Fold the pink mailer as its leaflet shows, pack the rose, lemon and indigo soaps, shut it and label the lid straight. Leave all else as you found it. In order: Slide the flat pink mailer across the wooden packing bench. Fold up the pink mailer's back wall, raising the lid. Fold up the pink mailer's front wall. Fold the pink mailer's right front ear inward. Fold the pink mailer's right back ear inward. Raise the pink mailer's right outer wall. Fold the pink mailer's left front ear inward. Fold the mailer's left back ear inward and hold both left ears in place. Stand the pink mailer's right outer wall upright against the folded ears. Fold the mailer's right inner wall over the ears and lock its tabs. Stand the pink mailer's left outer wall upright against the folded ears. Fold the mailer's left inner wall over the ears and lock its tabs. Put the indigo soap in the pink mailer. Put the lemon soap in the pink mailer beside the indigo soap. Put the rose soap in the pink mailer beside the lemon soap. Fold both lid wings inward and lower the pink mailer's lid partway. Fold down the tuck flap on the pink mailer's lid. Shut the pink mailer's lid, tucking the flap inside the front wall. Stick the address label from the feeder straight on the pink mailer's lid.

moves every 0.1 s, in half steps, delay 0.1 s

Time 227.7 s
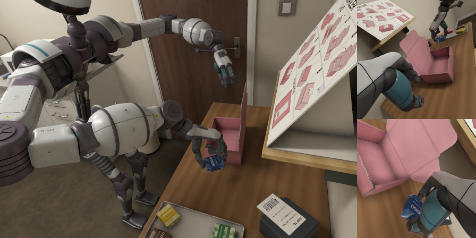C535 R506655400511595470599493514040t521516653i521596655m508556579e388571343 L536638510507597476474525593036t521470653i530413655m505414654e468582643

R537494610500522496500e608518554
R536500609500522496500e610520562
R537496610500522496500e609520571
R537496610499522497500e607520579
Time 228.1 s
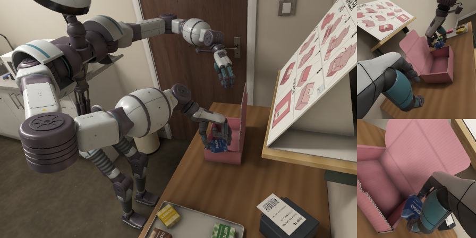C535 R514655422508595469600491498040t521516653i521596655m508556579e410575353 L536638510507597476474525593036t521470653i530413655m505414654e468582643

R538498608499522497500e604520587
R537498607499522495500e600518591
R537502607499522497500e596522598
R539506607500522500500e589526605
